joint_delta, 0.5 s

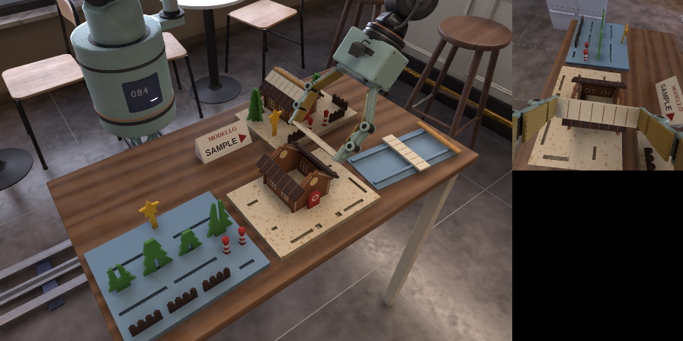R joints -26 48 90 -36 67 -41, 798 176 149, -1 -62 -79, -100 1 1, 143. Torso joints 152. Base. Camera 1289 -323 723, -59 40 -70, 57 82 -1

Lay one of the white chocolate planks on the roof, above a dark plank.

R505512516471487520495 B500500500
